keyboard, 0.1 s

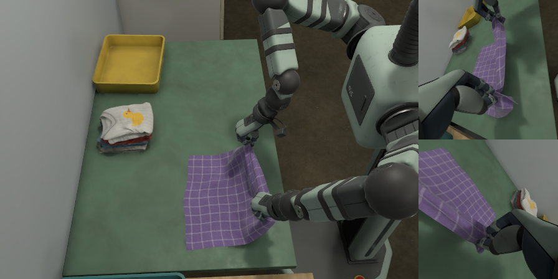R 115 1012 779, 16 99 0, -99 16 -3, 0, tips 12 32 105, 18 42 105, 4 41 106, -10 38 102. L 152 1011 540, 15 99 1, 72 -10 -68, 0, tips 14 -38 102, 19 -48 106, 3 -43 104, -10 -39 102. Base. Camera 1920, -1 79 62, 100 1 0

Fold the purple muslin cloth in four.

R> d7 f6 L> d7 f7 thumb 0 -1 0
